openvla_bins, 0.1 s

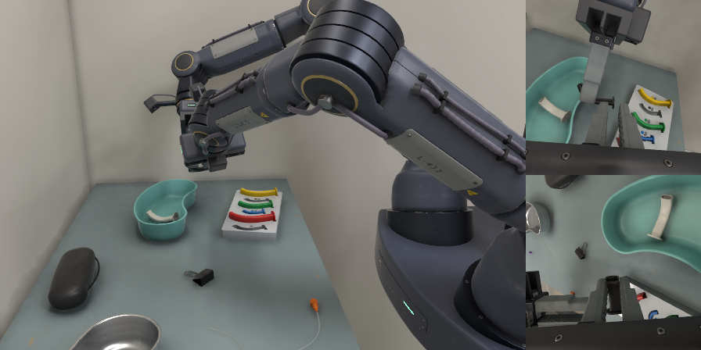R -143 -22 997, 8 94 -34, -12 35 93, 15. L -104 -28 964, -14 27 95, 96 -22 20, 12. Camera 453, 1 -94 -34

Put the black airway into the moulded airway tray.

128 128 128 128 128 128 25 127 129 132 128 128 128 29
